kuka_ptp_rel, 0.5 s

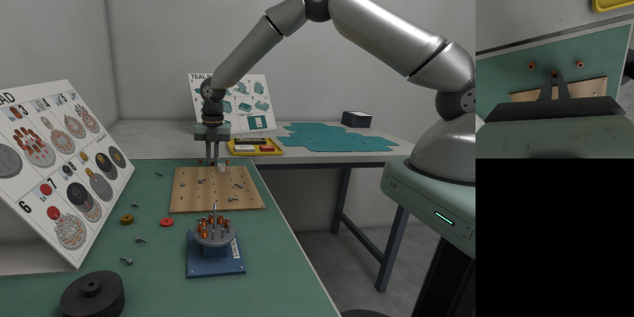R joints 38 54 7 82 -8 45 -111, 547 -330 821, 0 0 -100, -99 10 0, 11. Torso joints 529. Base. Camera 588 476 1133, -14 -93 -35, -99 14 4

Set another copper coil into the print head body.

PTP_REL {A1 -0.80, A2 -2.82, A3 0.24, A4 1.77, A5 0.18, A6 1.07, A7 1.00}
GRIP(8.0)
